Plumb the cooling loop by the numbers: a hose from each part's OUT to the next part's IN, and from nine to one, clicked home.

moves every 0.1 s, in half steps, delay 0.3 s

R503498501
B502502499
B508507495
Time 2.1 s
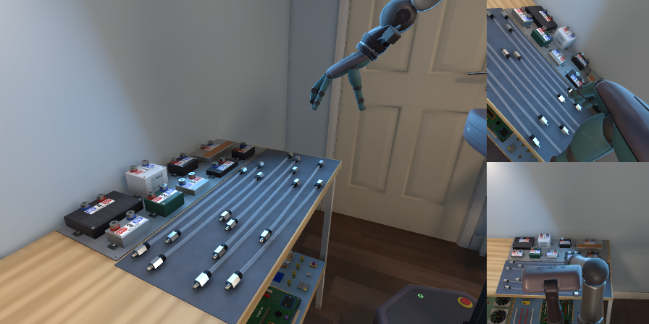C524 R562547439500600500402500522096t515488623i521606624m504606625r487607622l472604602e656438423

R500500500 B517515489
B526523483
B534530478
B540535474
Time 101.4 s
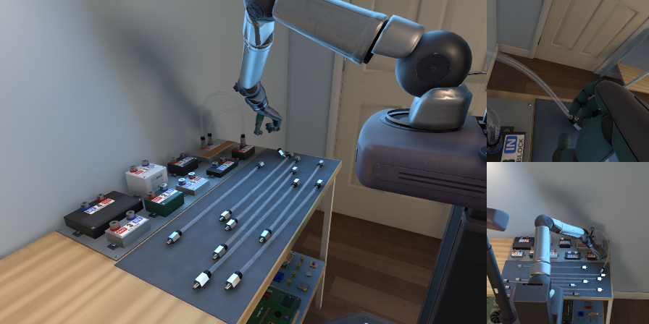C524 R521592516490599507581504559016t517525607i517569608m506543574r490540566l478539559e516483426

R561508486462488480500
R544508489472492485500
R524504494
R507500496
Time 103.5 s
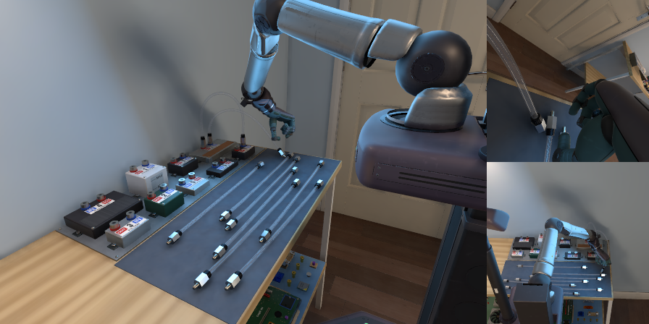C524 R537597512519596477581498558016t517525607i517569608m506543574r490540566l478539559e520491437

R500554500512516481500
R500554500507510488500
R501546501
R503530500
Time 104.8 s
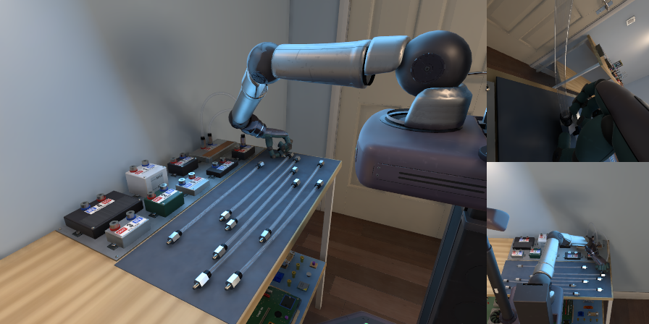C524 R537612513537592484587473542013t517527607i517566608m506543574r490540566l478539559e516519438

Rt500498500i501495500
Rt500499500i500499500
Rt501509496i502491495m500500499r500500499l501500499
Rt502520490i503483488m500500497r500500497l501500497
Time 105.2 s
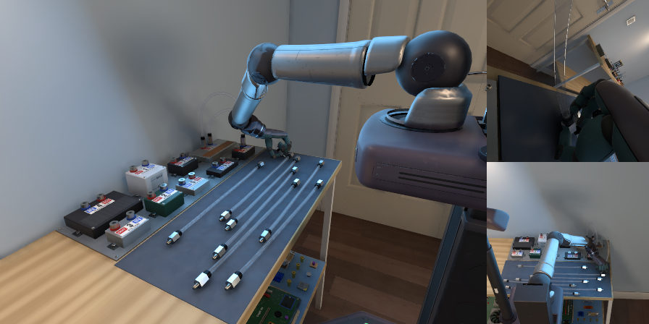C524 R537613513537592484587473542008t517530607i518561608m506543574r490540566l478539559e516519439

R501498499t503526485i505478483
R501488499t503524486m500500497r500500497l501500497
R501478499t504526485i504475482m500500497r500500497l501500497
R501462499m500500497
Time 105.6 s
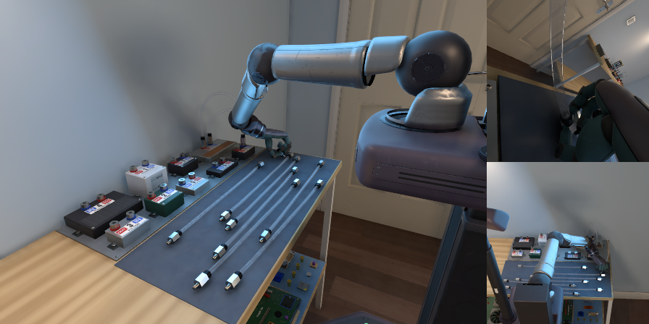C524 R537613513537592484587473542005t517531606i520560608m506543572r490540564l479539558e516519439

R501454499t503525484m500500497r500500497l500500498
R501462499
R501478499t503525483i506474480m500500497r500501497l500501498
hold
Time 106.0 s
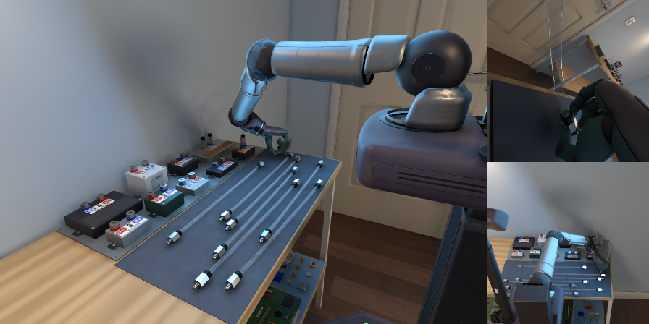C524 R537609513536592484587473542005t518532607i518560609m506543568r490540561l479539554e515517438

Rm500500497
Rm500501498r499501499l500501499
R501494501500502503500
R500468506498508516500
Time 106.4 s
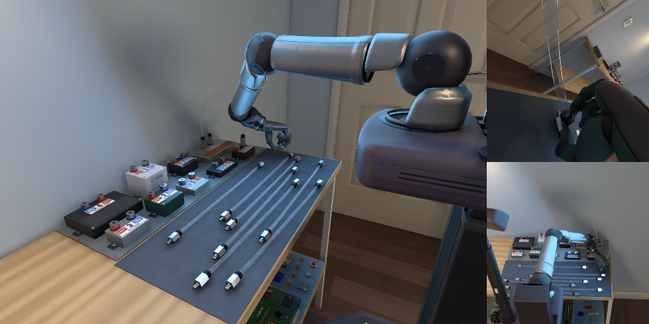C524 R537605513536592484587473542005t518532607i518561609m506544565r491541558l479540552e515513437

R497438514496516528500m500501499r500501499l500501499
R491414522497522538500
R485408528497524541500
R479408530500526541500
R475408535500526541500
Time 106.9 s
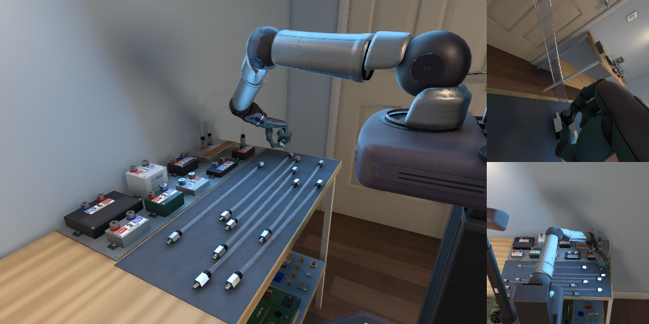C524 R537601514529594482590479539005t518532607i518561609m506545563r490541557l478541551e516508438

R469406537504528540500
R463404537506530538500
R454402535512532536500
R444400534514532533500
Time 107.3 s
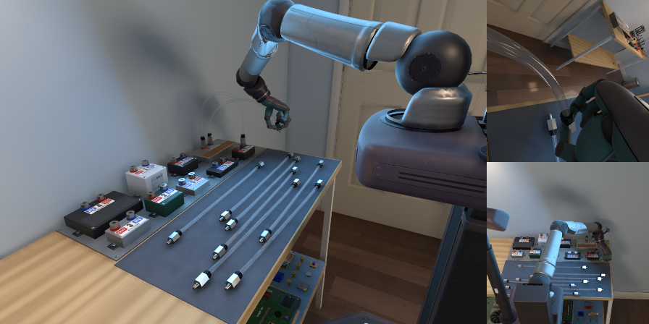C524 R532586519503598479597502525006t518532607i518561609m506545563r490542556l478542551e524493444

R426400526520532528500
R411408510526530522500
R398436475531526515500
R394468443538522508500
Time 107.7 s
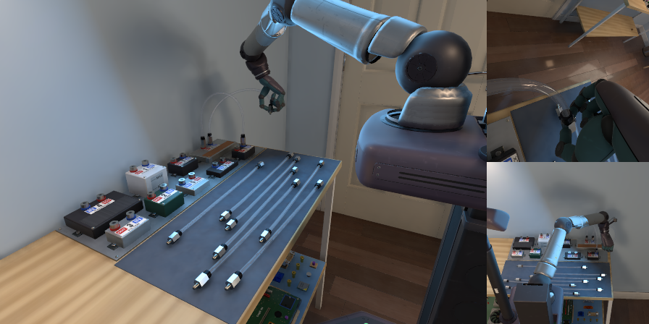C524 R524570525479597486597522508006t518532607i518561609m506545563r490542556l478542551e531485447

R404506415542516501500
R417530403545510496500
R434544400546506490500
R445552403547502486500
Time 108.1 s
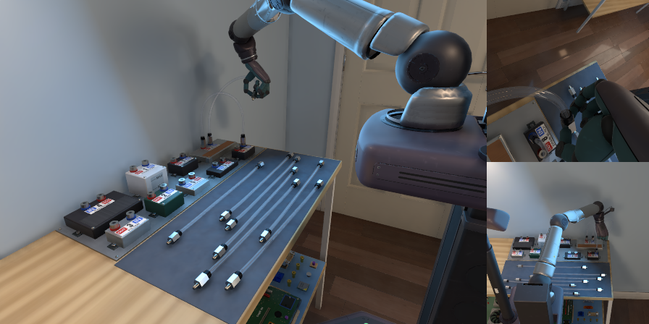C524 R507558525468595507595532497006t518532607i518561609m506545563r490542556l478542551e528478439

R456556409546498485500e433530370
R462560415546494485500e438548375
R467560424544490483500
R468562428543488482500
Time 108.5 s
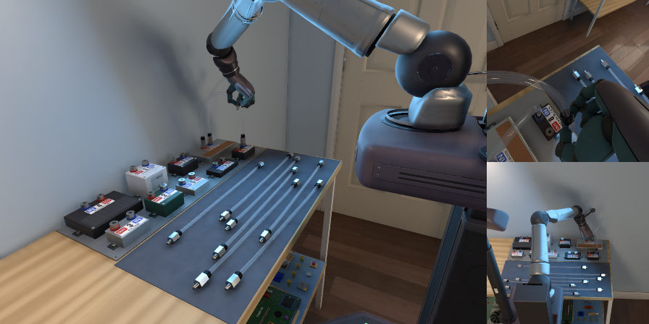C524 R494564509473590533596528501006t518532607i518561609m506545563r490542556l478542551e515475416

R472564433543486482500
R474568437542484480500e463632373
R476576443536486483500e474652382
R476582451529488487500e488660399
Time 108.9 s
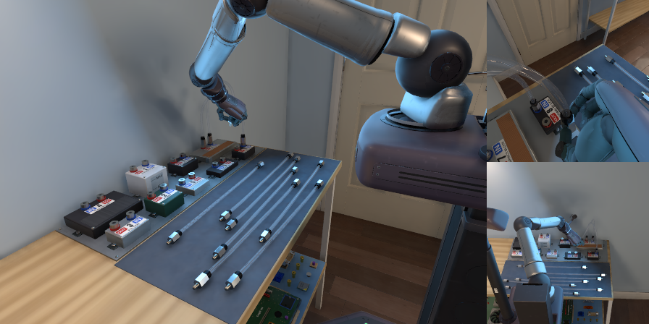C524 R488574497480581555598517512006t518532607i518561609m506545563r490542556l478542551e505485395

R480582470517492492500
R488572487t502524484i506474479r500501499e502604473
R496548498e503566492
hold
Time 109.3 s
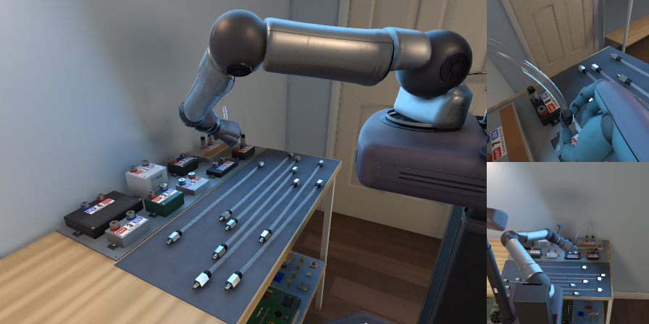C524 R483586487482569570597503522006t518532607i518561609m506545563r490542556l478542551e500508375

R500506500
hold
hold
hold
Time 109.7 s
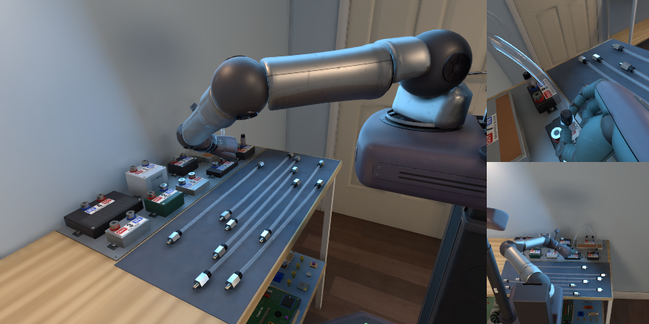C524 R481596485482567572597500524005t517532607i518561609m506545563r490543556l478542551e500522371

hold
R503496503
hold
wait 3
R500502514
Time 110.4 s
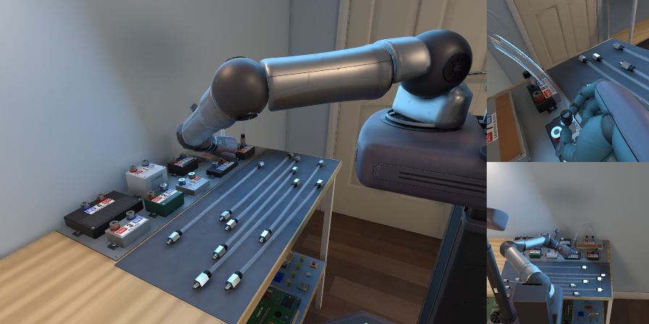C524 R481596485482567572597500524005t517532607i518561609m506545563r490543556l478542551e500522371

R498506530497500500500
R496510539494500500500
R497512538493500498500
R498512527
R499512517
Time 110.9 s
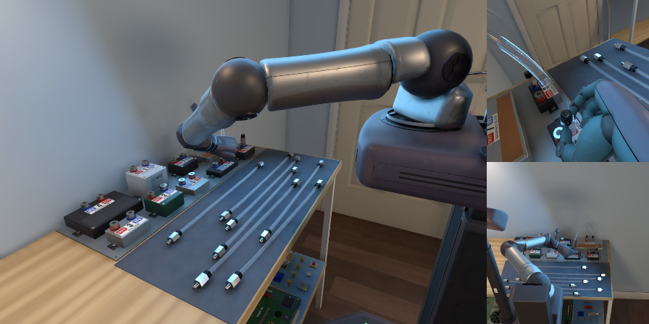C524 R480597487482567572597500524005t517532607i518561609m506545563r490543556l478542551e500523373

hold
hold
hold
hold
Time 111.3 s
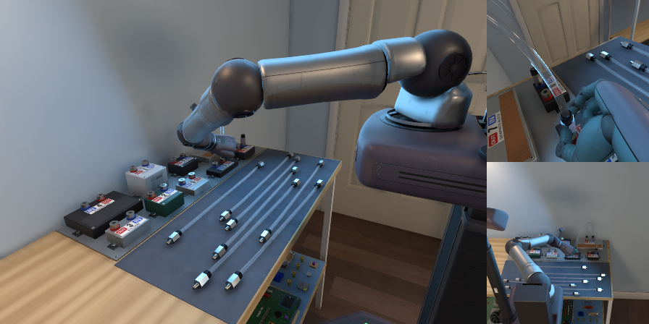C524 R480599493483569570597500524005t517532607i518561609m506545563r490543556l478542551e499524380

R501502501
R501504501
R501510501
R503514500
R503512500
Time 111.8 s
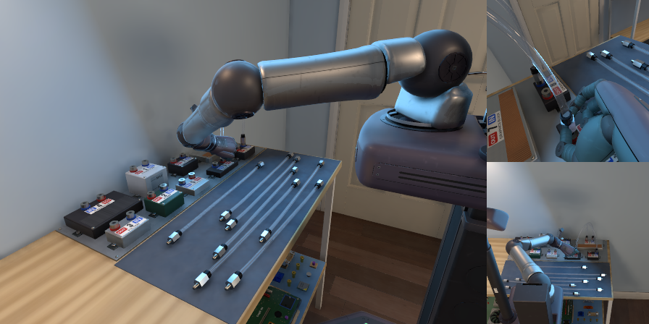C524 R479600493483569570597500524005t517532607i518561609m506545563r490543556l478542551e499524380

hold
hold
R501508501
R503514503
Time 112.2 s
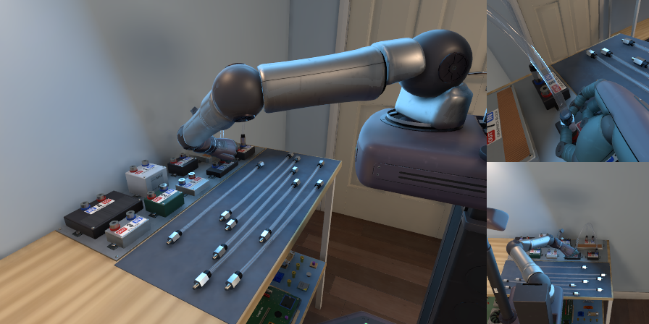C524 R480602493483569570597500524005t517532607i518561609m506545563r490543556l478542551e500526381

R503518503
R503520503
hold
hold
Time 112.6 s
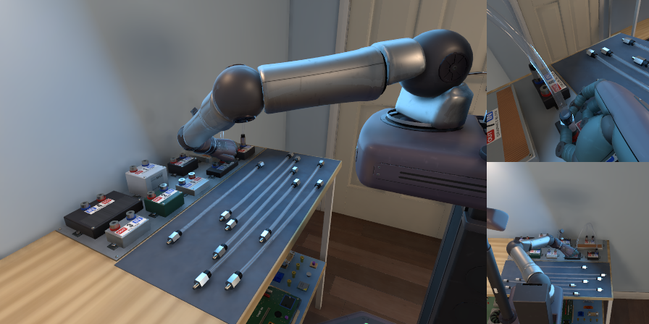C524 R480602493483569570597500524006t517532607i519561609m506545563r490543556l478542551e500526381

R501512501499500501500
hold
hold
R501506501t501519490i504479486
R503500500t500507497i501492496
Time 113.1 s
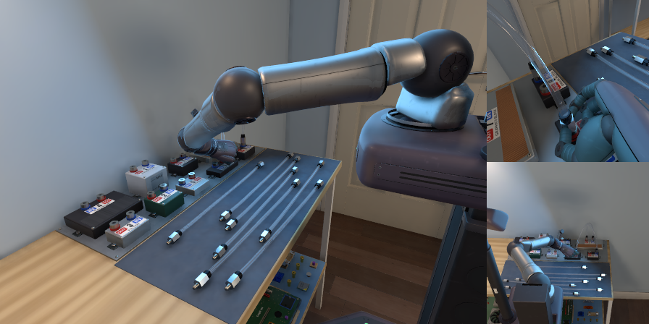C524 R480603493483569570597500524006t518532607i519561608m506545563r490543556l478542551e500527381

R503498500t500499500i500501500
R503496500t500496501i500503500
R501482501492498497500t500494501i500505500
R501464504482498495500t499493501i499507499m500499505r500499504l500499504
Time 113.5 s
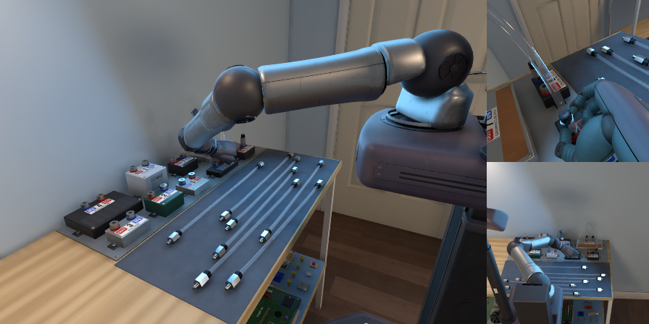C524 R480603493482570570597501524006t518532607i518560608m506545563r490543556l478542551e500527381

R503448506475498494500t499498499i499504499m500498507l500499503
R503448506472498493500m500498507r500498507l501498506
R501462504m500500506r500499504l500499503
Rm500500505r500500502l500500503
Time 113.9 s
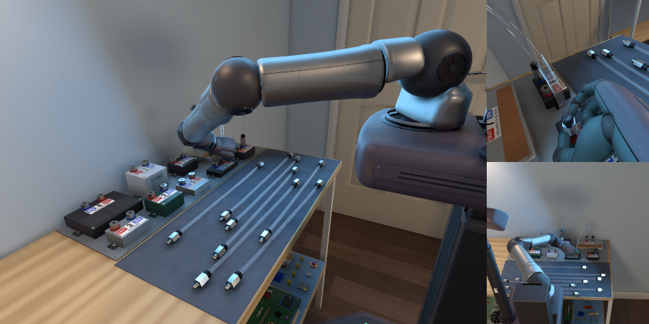C524 R479600493483574565597500525015t518525608i518567608m506544565r490542558l478541553e499523382

R501494501497500500500r500500502l500500502
hold
Rr500500502
Rr500500502l501500501
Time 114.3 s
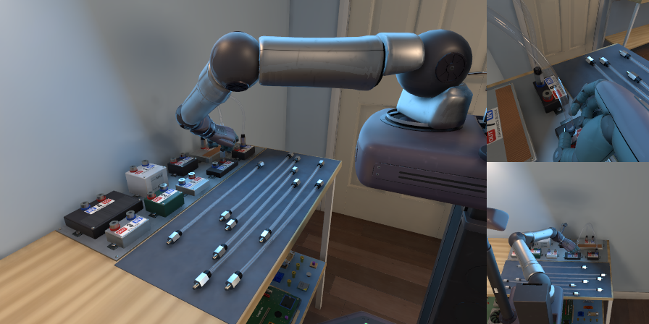C524 R479594494485581557597500526014t517526607i517568608m506543573r490541562l478540557e499513387

hold
hold
R503500500
Rl500499501
hold
R503500500
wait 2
R503498500t500505500i500495500
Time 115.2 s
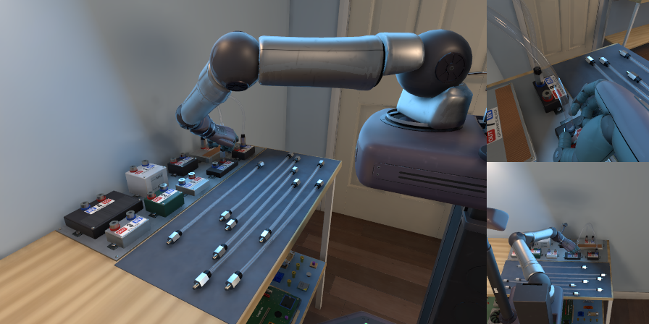C524 R479595494485581557597500525014t517527606i517568608m506543574r490541566l479539560e499513387

R504496502500500497500
Ri500495500
Ri501495500
Ri501495500
R503500500t500497500i500495500
R501502499i500495500
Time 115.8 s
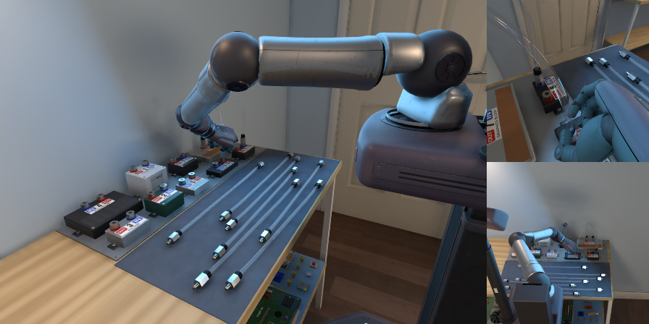C524 R480594494486581557597499525007t517531607i518563608m506543574r490541566l479539560e499513387

R502504496i500495500
R500508497i501495500
R500512497i501495500
R500516500i501495500
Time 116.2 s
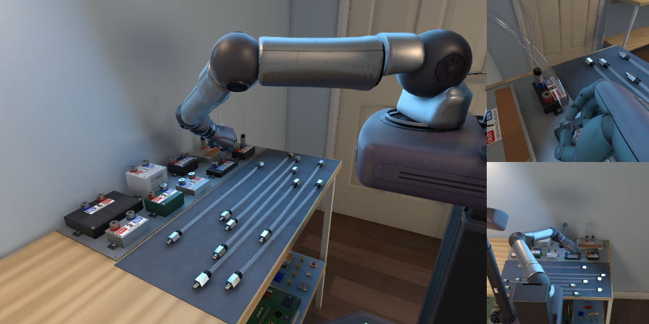C524 R480594494486581557597499525006t517530606i518558608m506543574r490541566l479539560e499513387

R500518500i500495499
R499522501
R497528500i500497500
R496532498499500501500
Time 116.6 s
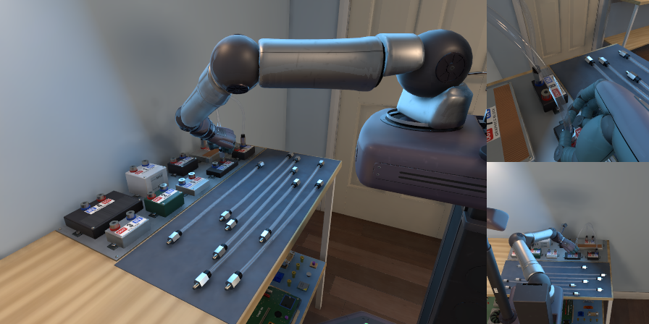C524 R480596493486581557597499525004t517528607i520552607m506543574r490541566l479539560e499514387

R496536498i500499502
hold
hold
Rt499506498i499501503l500500499
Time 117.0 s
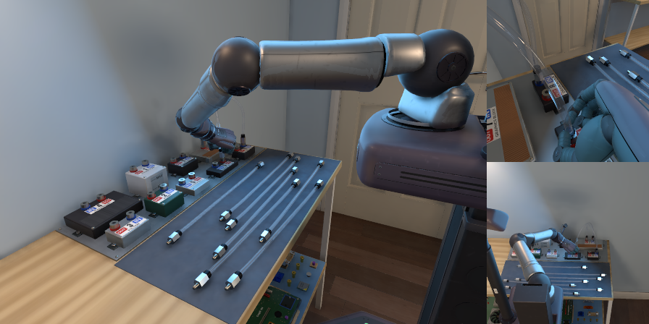C524 R480596494486581557597499525004t518527607i520550604m506543574r490541566l479539560e499515388

Rt501516493i501493498m500500498r500500498l500501498
R499532496t502525487i503485492m500500497r500500497l501500497
Rt502525485i504482490m500500497l501501497
R506530495i504480490m500500497r500500497
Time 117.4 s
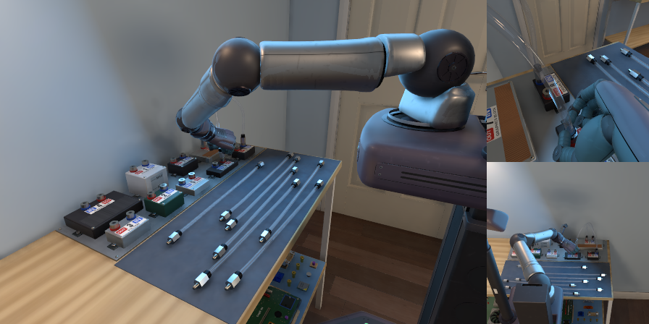C524 R479597494485581557597500525003t518529606i520551602m506543574r490541566l479539559e499516388

R506524495m500500497r500500497l501500498
Rt502523485m500500497l500500498
Ri504478489m500500497r500500497l500500498
Rm500500497l500500498
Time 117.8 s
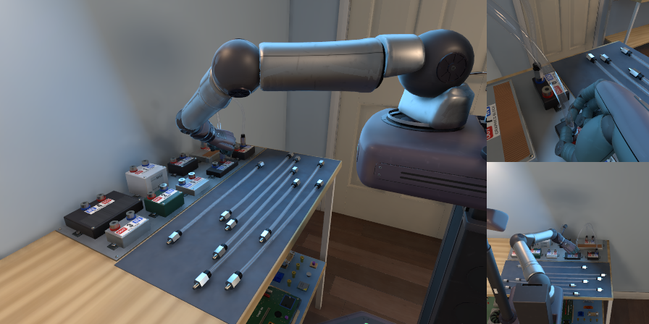C524 R479598494485581557597500525000t518533606i520553603m506543570r490541562l479540556e499516388

R504524496t503523484m500500497r500501497l500501498
Rm500500497l500501498
Ri504477488r499501498
Rm500501498l500501499
Rr499501499l500501499
R504518496m500501499
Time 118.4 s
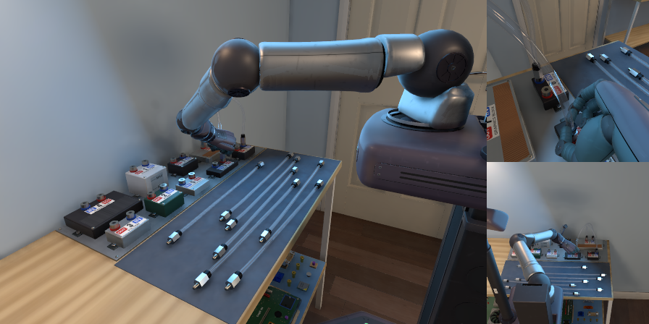C524 R480598494485581557597500525000t518534606i520553603m506544564r491541557l479541552e499516388

R503510497r500502499
R502504496t503524483
R502496496i505477487
R500490497t503525482i505476486
R500486497t503526481i505476485
R501486499t504527479i506475483
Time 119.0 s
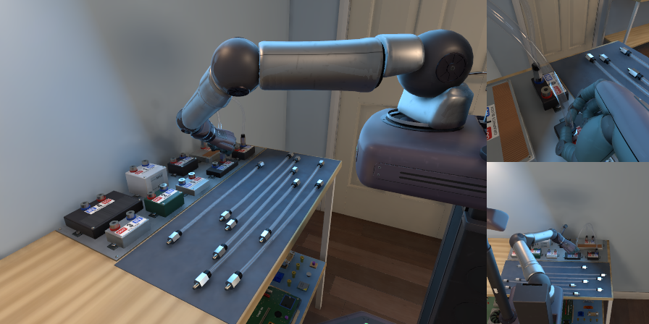C524 R480598494485581557597500525001t518533607i520553604m506545563r490543556l478542551e499515388

Ri506475482
Rt504528477i506474481
hold
Ri506474480
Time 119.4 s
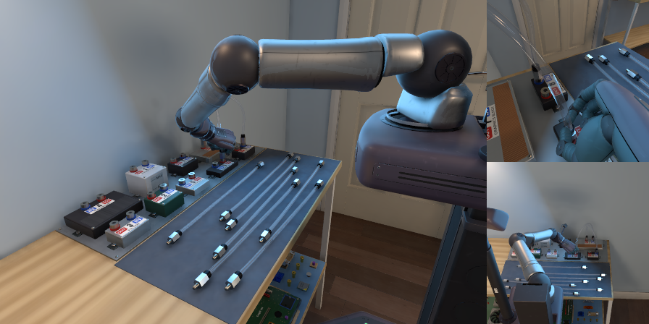C524 R480596493485581557597500525001t517533609i519553606m506545563r490543556l478542551e499514387

R503498500t504529476
hold
hold
hold
Rt505529477i506475481
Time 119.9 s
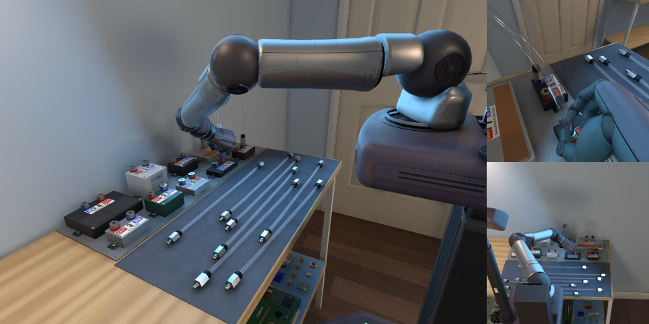C524 R479596493485581557597500525001t517533609i519553607m506545563r490543556l478542551e499514387

Rt503524482i504480486m500500502r500499501l500500501
Rt501510491i501496496m500500504r500498504l500499503
Rt500496497i498512501m500499509r500499506l500499505
Rt500492498i498516501m500499506r500498508l501498507
Rt500490499i498517501m500500503
Rt500494500i499508500m500500502l501499503
Rt500499499i500501500m500500504r500500502
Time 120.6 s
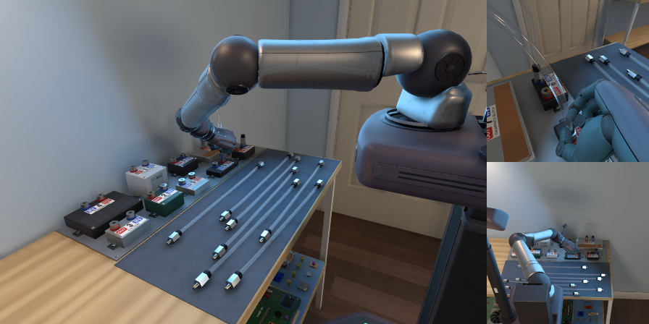C524 R479596493485581557597500525004t517532607i518559607m506544569r490542561l478540555e499514387

Rl500500501
hold
hold
hold
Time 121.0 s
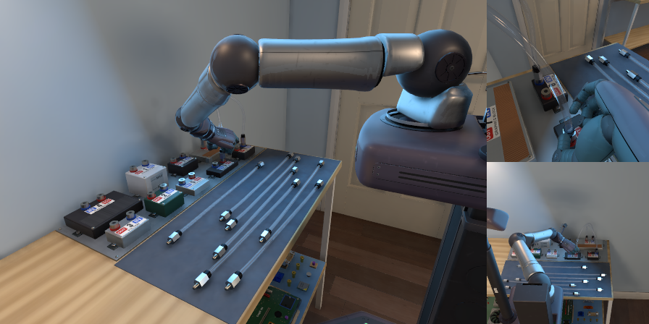C524 R479596493485581557597500525017t517524607i517570607m506543573r490540566l479539559e499514387

hold
R506490486
R509478469
R506466439491502503500
R501464417481506504500
R491472399470510506500
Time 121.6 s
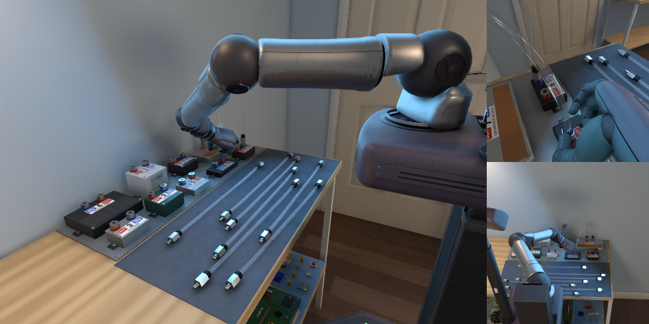C524 R480596492486581557597500525016t517525606i517569607m506544574r490540566l478539560e499514386

R484484395463512507500
R474494396457514510500
R472500400456516508500
R472502406454516510500
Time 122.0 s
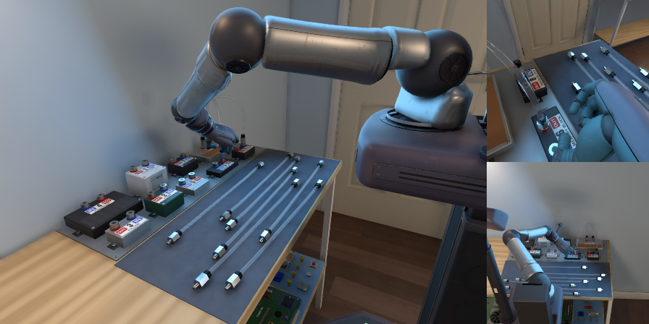C524 R479590478485586548598505522016t517525606i517569607m506544574r490540566l478539560e500504379

R472504409456514508500
R472504411454514510500
R473504416456514508500
R474504417454516510500
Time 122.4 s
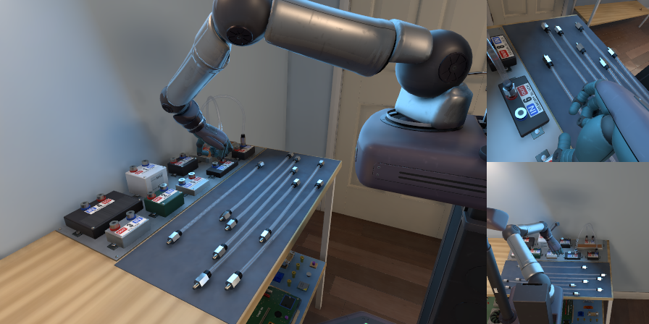C524 R474591459484595526598514510016t517525606i517569607m506544574r490540566l478539560e502494381

R477502417456516508500
R479500416454516510500
R479496416456514508500
R479494416454514510500
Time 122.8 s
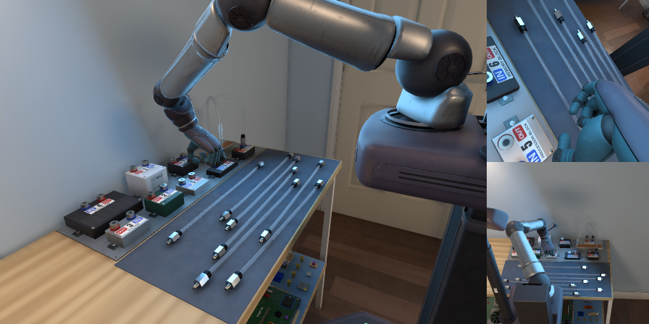C524 R469592444480598503598520497016t517525606i517569607m506544574r490540566l478539560e504488386

R480496414456514508500
R480496414456516508500
R480494414456516508500
R480494412456516508500
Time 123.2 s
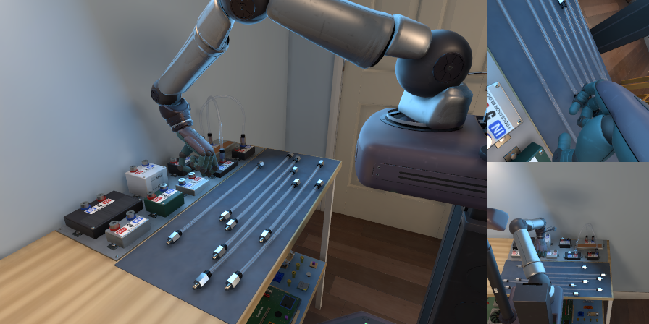C524 R465592428474594480596523483016t517525606i517569607m506544574r490540566l478539560e505485391

R480494409456514508500
R478496403456514508500e498510518
R478496400456516508500e497514517
R478504400456516508500e495520515
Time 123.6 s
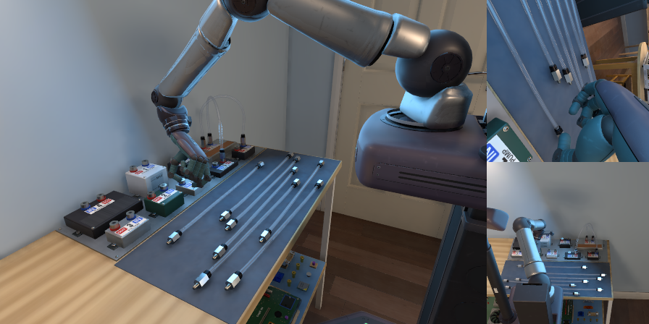C524 R461591412467585459593521468016t517525606i517569607m506544574r490540566l478539560e506484396

R479510405459514509500e494526514
R484510430470510506500
R491506462
hold
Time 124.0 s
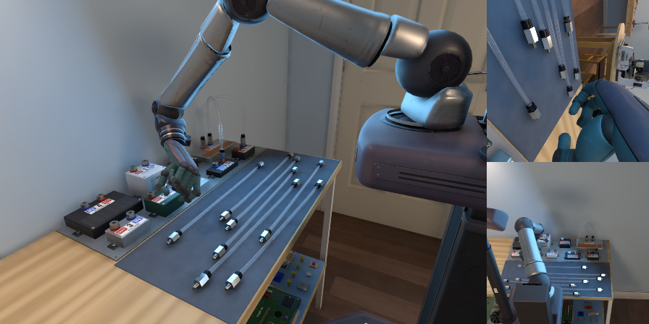C524 R456590394459571443588515455016t517525606i517569607m506544574r490540566l478539560e506486399

hold
hold
R508538500506494497500
R511576500510490496500
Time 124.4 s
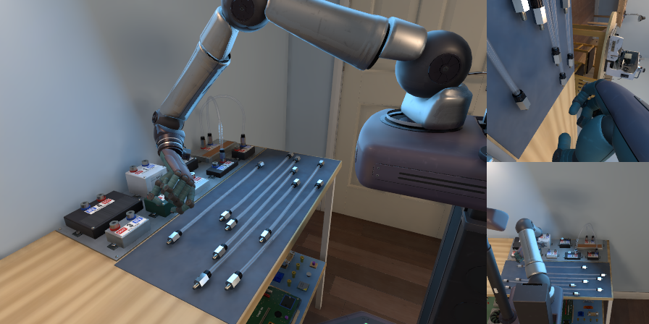C524 R454591387455564437586512451016t517525606i517569607m506544574r490540566l478539560e505488400

R513598499511488495500
R508590500507492496500
R506570500
R506554500
R503532500501500501500
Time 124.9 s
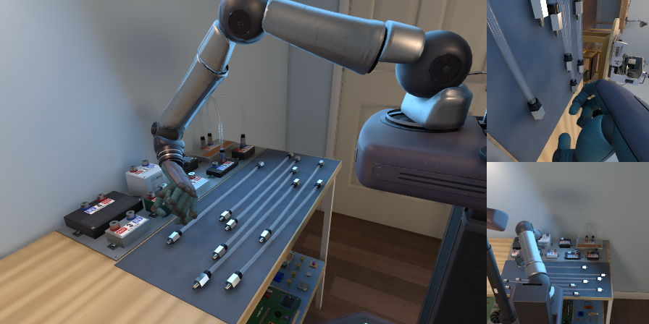C524 R455601387460567438589512455016t517525606i517569607m506544574r490540566l478539560e502496400

hold
hold
hold
hold
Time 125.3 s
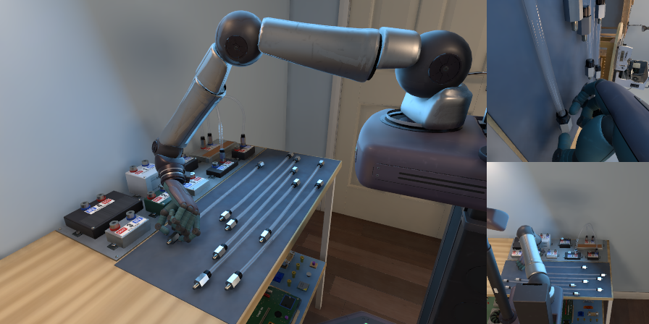C524 R456612387462569438590512457016t517525606i517569607m506544574r490540566l478539560e501504400

hold
hold
R503496500
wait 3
R501502504497498500500t500504500i500495500
R501504504494498503500
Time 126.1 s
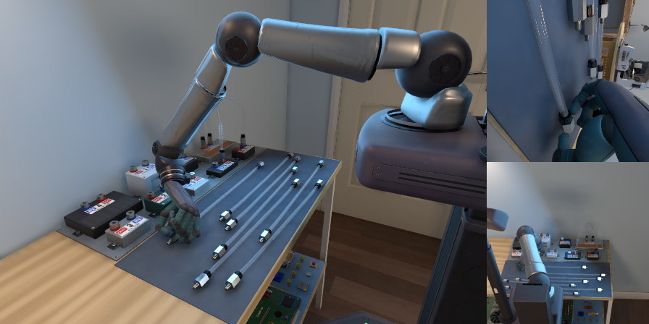C524 R456612387461569439590513457016t517525606i517569607m506544574r490540566l478539560e501504400

R501506504i500495500
Rt500502500i500495500
Rt500502500i500495500
R501498501500500500500t500502500
